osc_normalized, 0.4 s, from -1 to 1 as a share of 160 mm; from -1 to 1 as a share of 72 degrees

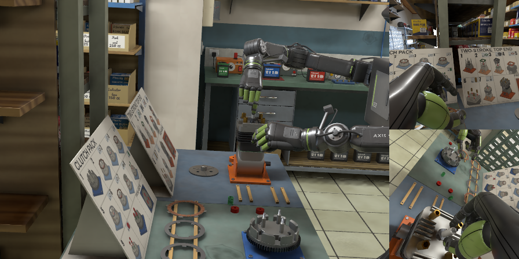R 529 -6 245, 1 -1 -100, 12 99 -1, 9, tips 15 30 124, 15 63 126, 6 44 74, -10 40 66, -22 39 59. L 540 304 216, 46 -63 -63, -86 -15 -48, 15, tips 15 -26 124, 15 -68 125, 6 -43 74, -10 -40 66, -21 -39 60. Base. Camera 733 1591 611, 0 -96 -27, -100 -1 5

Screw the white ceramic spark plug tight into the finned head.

[-0.005, 0.003, 0.000, 0.002, 0.002, 0.349, 1.00, -0.001, 0.033, -0.003, 0.001, -0.021, 0.001, 0.000, 0.000, 0.000, 0.000, 0.000, 0.000, 0.000, 0.000, 0.000, 0.000, 0.005, -0.001, 0.000, 0.000, 0.000, 0.68, 0.000, 0.000, 0.000, 0.000, 0.000, 0.000, 0.000, 0.000, 0.000, 0.000, 0.000, 0.000, 0.000, 0.000, 0.000, 0.000, 0.000, 0.000]
